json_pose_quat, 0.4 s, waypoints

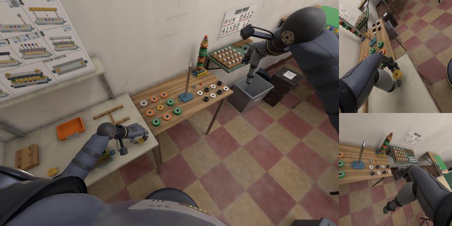R 600 -197 1187, 0 0 -100, 100 0 0, 96, tips 15 -12 123, 21 106 124, 4 106 125, -13 107 122, -28 104 102. L 390 219 839, 0 0 -100, -71 71 0, 23, tips 15 -27 124, 23 -66 125, 6 -65 125, -9 -40 60, -21 -40 54. Base. Camera 122 13 1521, 56 10 -82, 18 -98 0
{"right": {"position": [0.600, -0.197, 1.187], "rotation": [0.001, -0.707, -0.707, 0.000], "gripper": 0.096, "thumb": [0.015, -0.012, 0.123], "index": [0.021, 0.106, 0.124], "middle": [0.004, 0.106, 0.125], "ring": [-0.013, 0.107, 0.122], "little": [-0.028, 0.104, 0.102]}, "left": {"position": [0.390, 0.219, 0.839], "rotation": [0.002, -0.382, 0.924, 0.001], "gripper": 0.023, "thumb": [0.015, -0.027, 0.124], "index": [0.023, -0.066, 0.125], "middle": [0.006, -0.065, 0.125], "ring": [-0.009, -0.040, 0.060], "little": [-0.021, -0.040, 0.054]}, "base": [0.000, 0.000, 0.000]}

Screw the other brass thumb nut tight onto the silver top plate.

{"right": {"position": [0.600, -0.197, 1.188], "rotation": [0.000, -0.707, -0.707, 0.000]}, "left": {"position": [0.345, 0.281, 0.897], "rotation": [0.000, -0.506, 0.863, 0.000], "gripper": 0.008, "thumb": [0.016, -0.036, 0.122], "index": [0.023, -0.060, 0.124], "middle": [0.006, -0.061, 0.123], "ring": [-0.010, -0.041, 0.057], "little": [-0.021, -0.041, 0.051]}}
